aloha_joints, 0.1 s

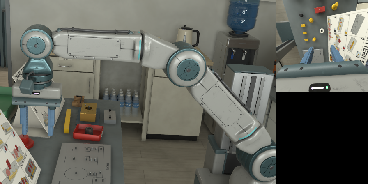R joints 83 40 -1 50 1 90 -86, 133 -620 323, 0 -1 -100, 3 -100 1, 52. Torso joints 489. Base. Camera 946 -444 734, -94 7 -34, 5 100 9
[1.440, 0.695, -0.025, 0.873, 0.011, 1.565, -1.492, 0.47, 0.489, 0.000, 0.000, 0.000]

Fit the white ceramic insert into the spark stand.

[1.432, 0.694, -0.025, 1.032, 0.012, 1.405, -1.486, 0.47, 0.489, 0.000, 0.000, 0.000]
